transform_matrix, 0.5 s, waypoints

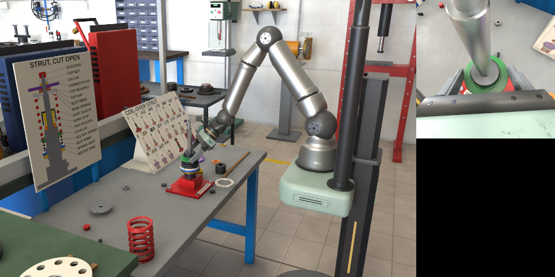R 549 95 872, 53 47 -71, 65 -76 0, 85. Base. Camera -172 1387 1483, 41 -84 -34, -90 -44 -1
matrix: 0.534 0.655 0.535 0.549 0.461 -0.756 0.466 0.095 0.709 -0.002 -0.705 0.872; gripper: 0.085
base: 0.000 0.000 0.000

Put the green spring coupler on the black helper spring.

matrix: 0.536 0.655 0.532 0.549 0.466 -0.755 0.460 0.095 0.703 0.001 -0.711 0.870; gripper: 0.098
